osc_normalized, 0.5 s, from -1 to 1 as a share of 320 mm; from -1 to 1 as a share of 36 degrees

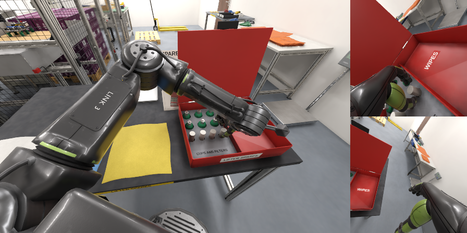R 454 -366 433, 0 0 -100, 100 0 0, 96, tips 15 -12 123, 21 106 124, 4 106 125, -13 107 122, -28 104 102. L 478 -56 65, 6 15 -99, -99 -10 -7, 39, tips 15 -20 124, 24 -74 125, 7 -74 126, -10 -40 66, -21 -39 60. Base. Head 20 46. Camera 98 25 485, 65 24 -72, 34 -94 0

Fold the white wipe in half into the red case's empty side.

[0.000, -0.001, 0.000, 0.000, 0.000, 0.000, -1.00, 0.000, 0.000, 0.000, 0.000, 0.000, 0.000, 0.000, 0.000, 0.000, 0.000, 0.000, 0.000, 0.000, 0.000, 0.000, 0.026, 0.022, 0.176, -0.009, 0.032, -0.276, 0.17, 0.000, 0.000, 0.000, 0.000, 0.000, 0.000, 0.000, 0.000, 0.000, 0.000, 0.000, 0.000, 0.000, 0.000, 0.000, 0.000, 0.000, 0.000, 0.000, 0.000]
